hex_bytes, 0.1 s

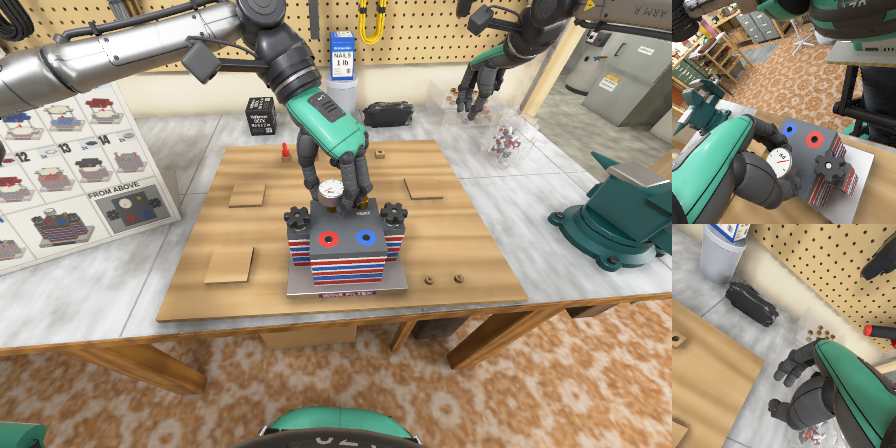R 287 250 554, 0 100 0, -6 0 100, 22, tips 15 28 125, 24 66 126, 6 66 125, -10 40 66, -21 39 60. L -9 250 274, -3 100 -8, -84 2 54, 30, tips 17 -25 124, 23 -71 125, 6 -70 125, -10 -43 56, -22 -42 51. Base. Head 3 44. Camera 395, 0 75 66, 100 0 0

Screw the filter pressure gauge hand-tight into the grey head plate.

800800800800800800C368008008008008008008008008008008008008008008007F27FC7FC7B2818AB5D9E8007F780E7FC81580E80281A80D800800800800800800800800800800800
